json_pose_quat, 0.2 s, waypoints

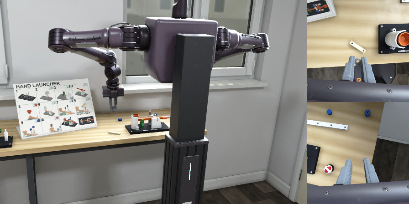R 423 -288 173, 35 11 -93, 29 -96 0, 23. L 340 226 170, 20 -7 -98, -12 -99 5, 13. Base. Camera -1234 597 709, 89 -34 -30, -34 -94 5
{"right": {"position": [0.423, -0.288, 0.173], "rotation": [0.030, -0.971, -0.145, -0.187], "gripper": 0.023}, "left": {"position": [0.340, 0.226, 0.170], "rotation": [0.031, 0.992, -0.060, 0.104], "gripper": 0.013}, "base": [0.000, 0.000, 0.000]}

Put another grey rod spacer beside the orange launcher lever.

{"left": {"position": [0.343, 0.173, 0.168], "rotation": [0.049, 0.982, -0.141, 0.116], "gripper": 0.000}, "base": [0.000, 0.000, -0.001]}
